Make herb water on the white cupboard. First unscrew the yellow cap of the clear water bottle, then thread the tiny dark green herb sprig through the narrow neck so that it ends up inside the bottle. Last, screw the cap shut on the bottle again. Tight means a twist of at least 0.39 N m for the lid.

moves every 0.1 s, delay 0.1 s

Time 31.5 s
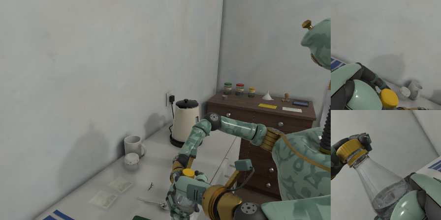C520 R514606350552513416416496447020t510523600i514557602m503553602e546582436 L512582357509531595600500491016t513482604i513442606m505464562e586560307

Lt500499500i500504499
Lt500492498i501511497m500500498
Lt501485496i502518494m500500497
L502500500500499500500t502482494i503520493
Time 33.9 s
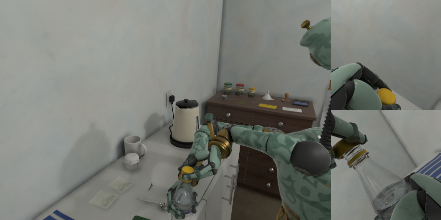C520 R512606350529513405405496470019t510523600i514557602m503553602e547593446 L510581356407531480479500598009t513476604i514447604m505463553e576564344

hold
hold
hold
R505499498 L502499499
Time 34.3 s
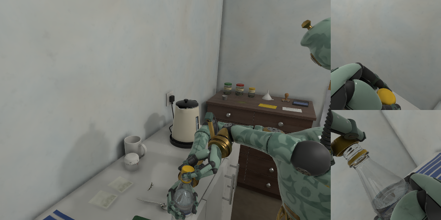C520 R512606350529513405405496470020t510523600i514557602m503553602e547593446 L510581356407530480479500598009t513476604i514448604m505463553e576563344

hold
hold
hold
hold
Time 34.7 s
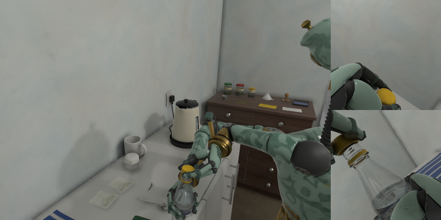C520 R512606350529513405405496470020t510523600i514557602m503553602e547593446 L510580356407530480479500598009t513476604i514448604m505463553e577563344

hold
L502500498
Lt502484495i501515495m500499499
hold
